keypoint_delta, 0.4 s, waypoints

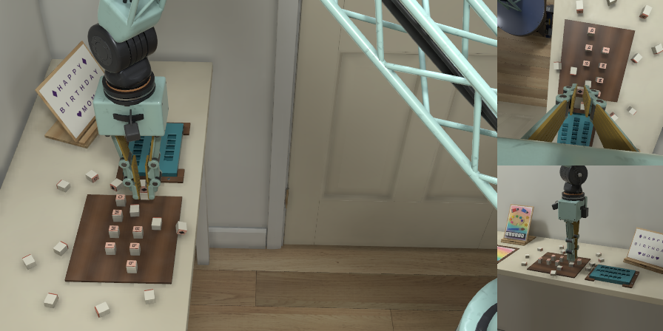R -198 960 922, 0 100 -2, -100 0 1, 17. Base. Camera 1035, 1 70 71, 100 -1 0

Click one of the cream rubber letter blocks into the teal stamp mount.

R470501588492500506507499506 B499500500
